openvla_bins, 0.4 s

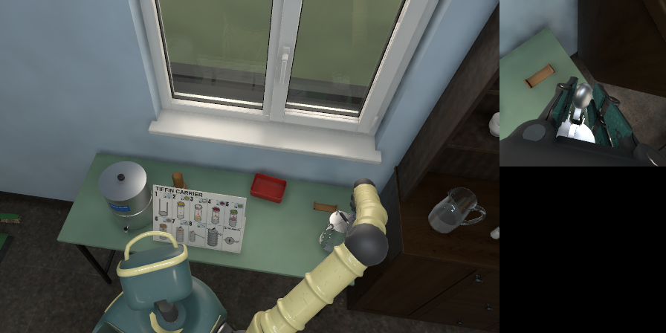R 487 192 1713, 18 45 88, 51 72 -47, 29. Base. Camera 1735, 4 -57 -82

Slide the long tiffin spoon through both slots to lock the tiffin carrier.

126 129 128 128 128 128 0 128 128 128
